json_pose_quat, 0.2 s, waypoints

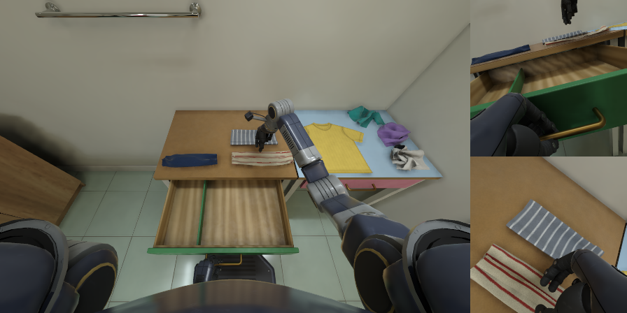R 570 -115 872, -38 9 -92, 93 4 -38, 24, tips 15 27 124, 24 67 126, 6 67 125, -10 41 66, -21 39 59. L 120 61 689, 34 -41 -85, -94 -15 -31, 0, tips 15 -42 123, 22 -52 126, 4 -43 121, -10 -43 56, -22 -41 51. Base. Head 0 54. Camera 105 0 1447, 58 0 -82, 0 -100 0
{"right": {"position": [0.570, -0.115, 0.872], "rotation": [0.172, -0.684, -0.702, 0.101], "gripper": 0.024, "thumb": [0.015, 0.027, 0.124], "index": [0.024, 0.067, 0.126], "middle": [0.006, 0.067, 0.125], "ring": [-0.010, 0.041, 0.066], "little": [-0.021, 0.039, 0.059]}, "left": {"position": [0.120, 0.061, 0.689], "rotation": [0.037, 0.707, -0.651, 0.275], "gripper": 0.000, "thumb": [0.015, -0.042, 0.123], "index": [0.022, -0.052, 0.126], "middle": [0.004, -0.043, 0.121], "ring": [-0.010, -0.043, 0.056], "little": [-0.022, -0.041, 0.051]}, "base": [0.000, 0.000, 0.000], "head": [0.002, 0.951]}

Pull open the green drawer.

{"right": {"position": [0.570, -0.114, 0.872], "rotation": [0.178, -0.683, -0.701, 0.103], "thumb": [0.015, 0.026, 0.125], "index": [0.024, 0.067, 0.125], "ring": [-0.010, 0.041, 0.065]}, "left": {"position": [0.114, 0.061, 0.693], "rotation": [0.030, 0.707, -0.650, 0.275], "thumb": [0.019, -0.064, 0.113], "index": [0.019, -0.033, 0.118], "middle": [0.005, -0.039, 0.118], "ring": [-0.010, -0.041, 0.057], "little": [-0.021, -0.041, 0.051]}, "head": [-0.001, 0.951]}
